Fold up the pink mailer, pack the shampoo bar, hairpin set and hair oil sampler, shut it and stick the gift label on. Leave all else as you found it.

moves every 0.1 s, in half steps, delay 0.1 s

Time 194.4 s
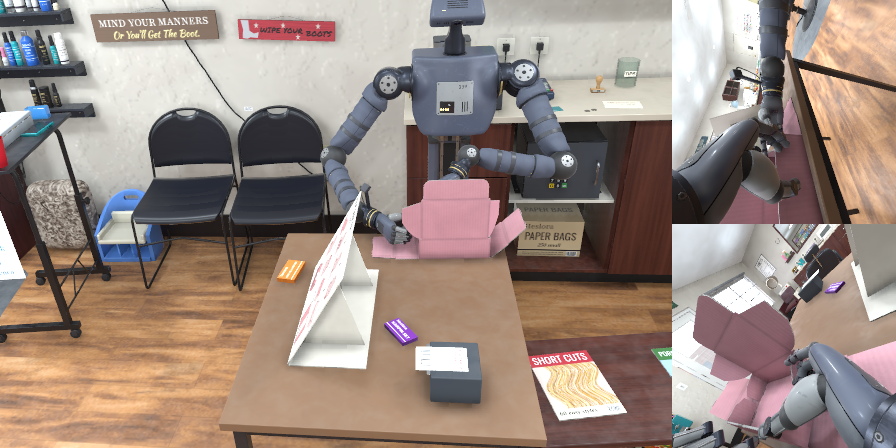C530 R548741659600506495495504400065t517490623i515596626m506543575r490540567l478539560e482724761 L569740681496578438598514511049t515485624i524422626m506421626r490460566l478461560e673719708

Ri497502499 L559436490515506509500
R498518498t485504499i497502499 L564456472521512514500
Ri497503499 L561476462526514518500
L558484460530514517500
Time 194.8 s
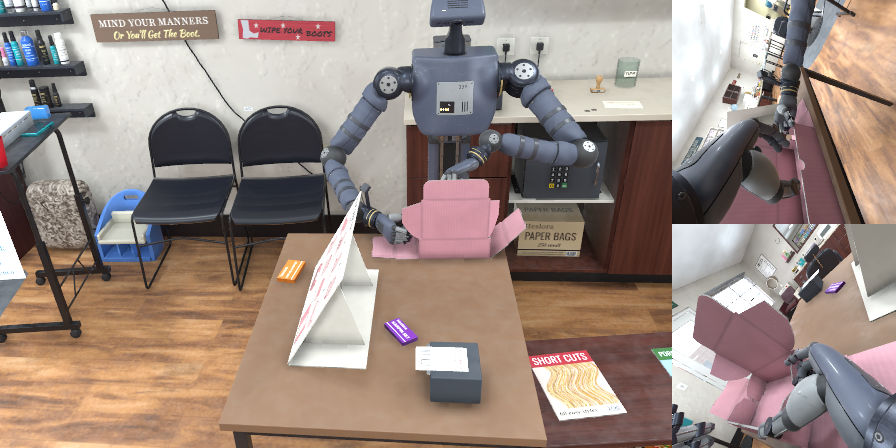C530 R548741659600506495495504400065t517490623i515596626m506543575r490540567l478539560e482724761 L582730678484585450597522506048t515485624i524422626m506422625r490460566l478461560e691706708

L556486460530514517500
L552488461526512518500
Ri497503498 L549490463524512516500
Ri497504498 L547490465523510514500e534462515
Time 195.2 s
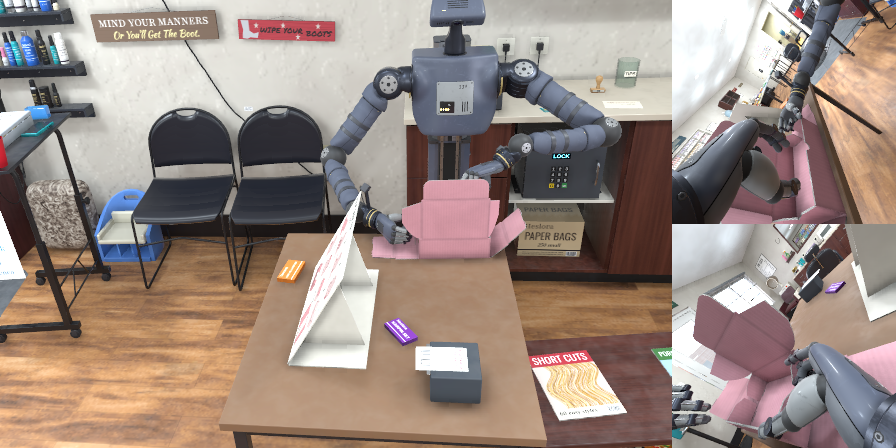C530 R548741659600506495495504400065t517490623i515597626m506543575r490540567l478539560e482724761 L593727671469590469594533502048t515485624i524422626m506422625r490460566l478461560e705691711

L545490465523510514500e520496522
Rt485504499 L545492465526512516500e508522523
L550492461526514518500
Ri497503499 L549492451524514520500
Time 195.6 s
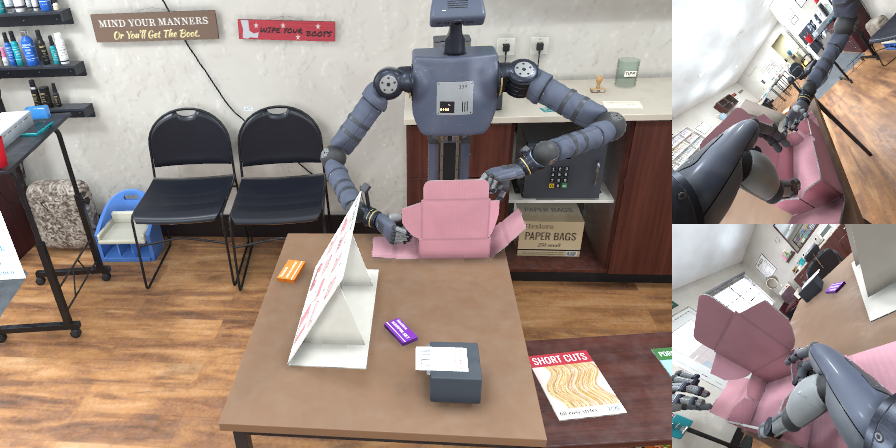C530 R548741659600506495495504400065t517490623i516597625m506543575r490540567l478539560e482724761 L604724664456589489590544501048t515485624i524422626m506422625r490460566l478461560e708692715

Ri497502499 L535494428518510524500
L524502413512506523500
Ri497501500 L525504427505504514500
L533504449
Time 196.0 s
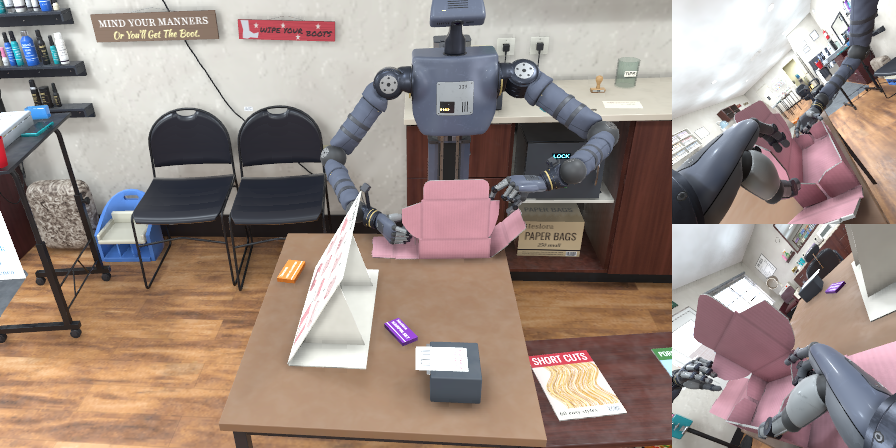C530 R548742659600506495495504400065t517490623i516596626m506543575r490540567l478539560e482724761 L610723649443582500582557501048t515485624i524422626m506421625r490460566l478461560e701699711

L530502457
L522502456
L512502455e482492476
L504502459m500501500e482492478
